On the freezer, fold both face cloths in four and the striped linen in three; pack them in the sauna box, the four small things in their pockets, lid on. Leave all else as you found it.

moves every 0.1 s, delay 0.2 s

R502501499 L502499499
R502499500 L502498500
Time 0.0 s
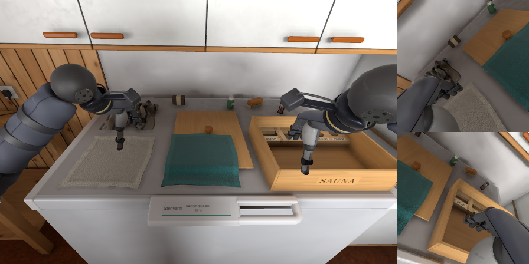C538 R558574329501600500517500598096t515488623i521606624m504606625r487607622l472604602e627552268 L447583358500600501484501401096t515512623i521394624m504394625r487393622l472396602e392580297 E509537

R502492500e487485517 L502491500e489491488
R502483500e487476517 L502483500e488482487
R502478499e487472517 L502478500e488478488
R502478499e487473517 L502478499e489480489
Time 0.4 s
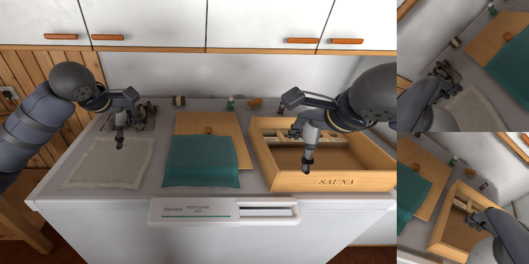C538 R558573329501600500517500598096t515488623i521606624m504606625r487607622l472604602e627552268 L447582357500600501484501401096t515512623i521394624m504394625r487393622l472396602e392580297 E509537

R502481500e487475518 L502480500e489481488
R502487500e487477517 L502487500e487482485
L502495500
L502500500
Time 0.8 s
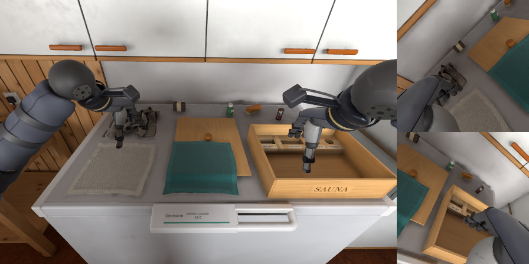C538 R558572329501600500517499598096t515488623i521606624m504606625r487607622l472604602e627552268 L447582357500600501484501401096t515512623i521394624m504394625r487393622l472396602e392579298 E509537

hold
hold
hold
R501501500
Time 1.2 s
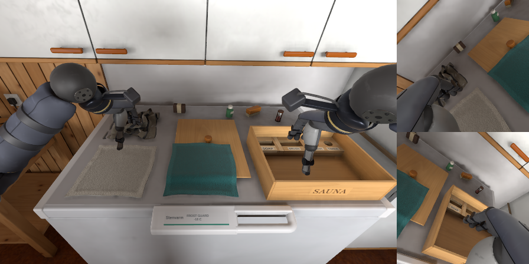C538 R558573329501600500517500598096t515488623i521606624m504606625r487607622l472604602e628552268 L447583357500600501484501401096t515512623i521394624m504394625r487393622l472396602e392580297 E509537

R500502500500500501500
R499503499499501503500
R497504499498502505500
R495505498497503508500e488493516
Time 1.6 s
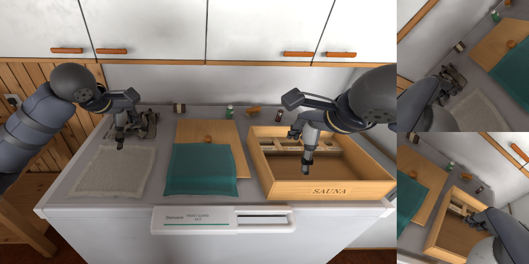C538 R558574329500600500518500598096t515488623i521606624m504606625r487607622l472604602e628552268 L447583357500600501484501401096t515512623i521394624m504394625r487393622l472396602e392580298 E509537

R492506497497504511500e488493515
R489507496496506513500e489494515
R486508496494507515500e489496516
R485507495492509518500e488496516
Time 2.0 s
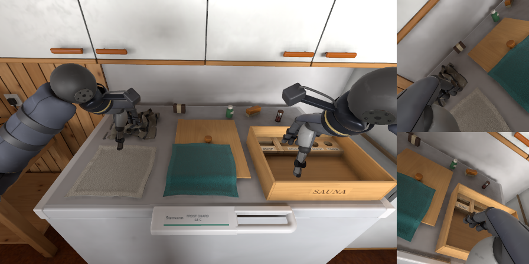C538 R554576328486599496523507597096t515488623i521606624m504606625r487607622l472604602e628552267 L447583357500600501484501401096t515512623i521394624m504394625r487393622l472396602e392580297 E509537

R483507494490511520500e489495515
R481506494489512522500e489496515
R480504493487514524500e489498515
R479503493484517525500e491498514
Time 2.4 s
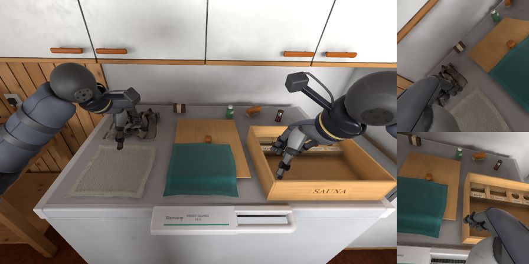C538 R544578325458590488532527591096t515488623i521606624m504606625r487607622l472604602e628553267 L447583357500600501484501401096t515512623i521394624m504394625r487393622l472396602e392580297 E509537

R479500494482519526500e489496515
R479496494479521527500e491495513
R480493495476523529500e490495513
R480489498473525530500e491497513
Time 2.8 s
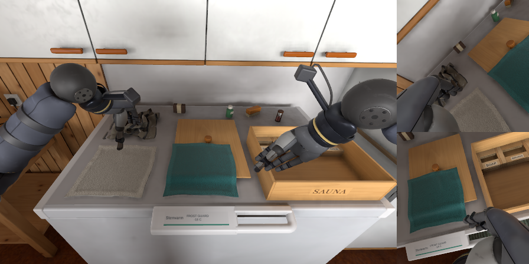C538 R533577322424563485537561570096t515488623i521606624m504606625r487607622l472604602e629554266 L447583357500600501484501401096t515512623i521394624m504394625r487393622l472396602e392580297 E509537

R482486500469526530500e492499513
R485483503466527531500e492497512
R487479507463528533500e494496510
R490474511459529535500e493497511
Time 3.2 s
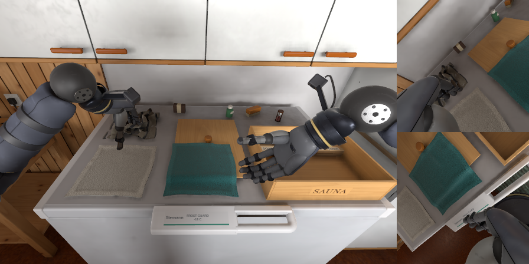C538 R522569323402519502519596522096t515488623i521606624m504606625r487607622l472604602e630554264 L447583357500600501484501401096t515512623i521394624m504394625r487393622l472396602e392580298 E509537

R494469515455529537500e493496511
R499466520453528540500e494495510
R506465525453527541500e493491510
R513467528454526541500e493490510
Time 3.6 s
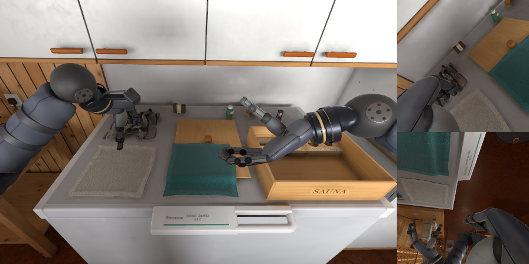C538 R518557329410484541471591470096t515488623i521606624m504606625r487607622l472604602e631555262 L447583357500600501484501401096t515512623i521394624m504394625r487393622l472396602e392580297 E509537

R519471530456525541500e494492510
R524477529459523540500e494490510
R528486528461523538500
R531494526463523536500
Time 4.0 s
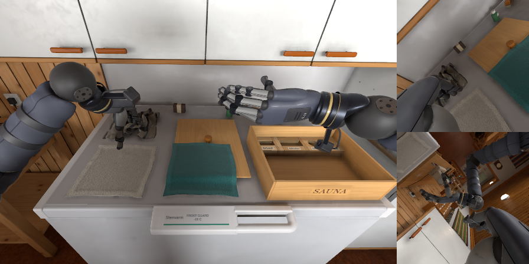C538 R525541344453487587412510454096t515488623i521606624m504606625r487607622l472604602e632555260 L447583357500600501484501401096t515512623i521394624m504394625r487393622l472396602e392580298 E509537

R532502523465523534500
R532510518466522531500e493487511
R532517512467522528500e493490512
R531523506468522525500e492490513
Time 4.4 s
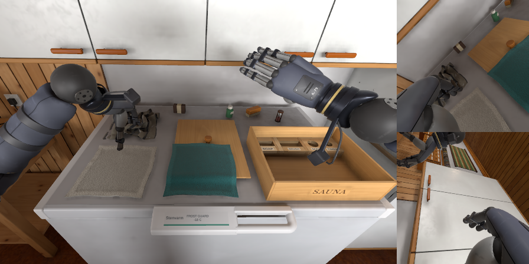C538 R539541356484524596416446499096t515488623i521606624m504606625r487607622l472604602e633553258 L447583357500600501484501401096t515512623i521394624m504394625r487393622l472396602e392580297 E509537

R529527500470522522500e493491513
R526530494471521518500e492491514
R524531489472520516500e492490514
R522532485474519513500
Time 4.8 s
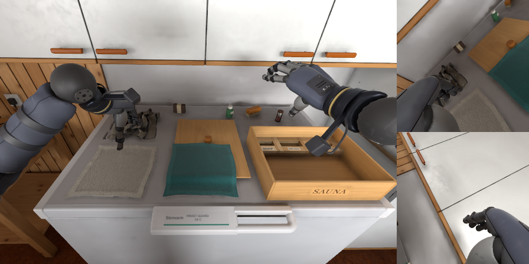C538 R551551357496559581444432547096t515488623i521606624m504606625r487607622l472604602e634551256 L447583357500600501484501401096t515512623i521394624m504394625r487393622l472396602e392580297 E509537

R520531481475518511500
R517528477477517509500
R516525475479516507500
R514523475480515505500
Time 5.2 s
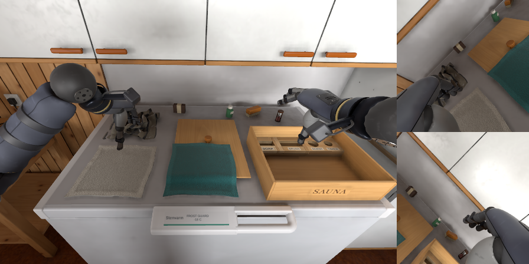C538 R561567348500588547480454586096t515488623i521606624m504606625r487607622l472604602e635550254 L447583357500600501484501401096t515512623i521394624m504394625r487393622l472396602e392580297 E509537

R512521475481513503500
R511518477484511502500
R510514479486509502500
R508511481488508501500
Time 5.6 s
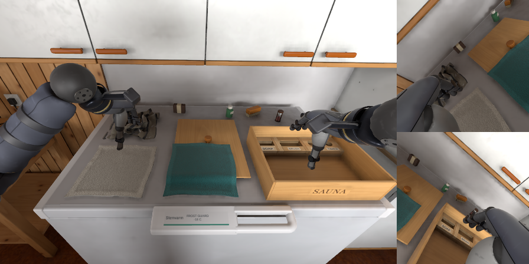C538 R566576336500598520503480598096t515488623i521606624m504606625r487607622l472604602e635549253 L447583357500600501484501401096t515512623i521394624m504394625r487393622l472396602e392580297 E509537

R507509483490506500500
R505508487493504500500
R504505491495503500500
R504503495497502500500
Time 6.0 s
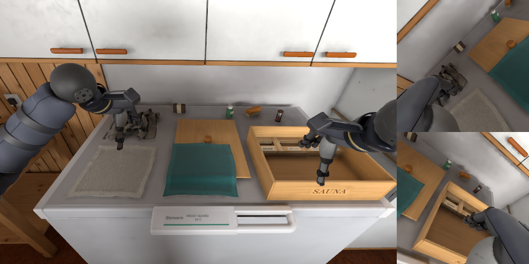C538 R569581327500600504514496599096t515488623i521606624m504606625r487607622l472604602e635548252 L447583357500600501484501401096t515512623i521394624m504394625r487393622l472396602e392580297 E509537

hold
hold
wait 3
R502503500
R503503500
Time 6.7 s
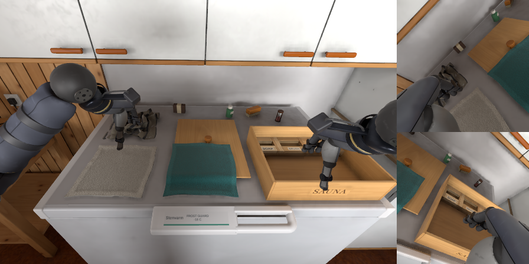C538 R569582325500600500517500599096t515488623i521606624m504606625r487607622l472604602e635548252 L447583357500600501484501401096t515512623i521394624m504394625r487393622l472396602e392580297 E509537

hold
hold
hold
hold
Li501500500r500508501l500501501
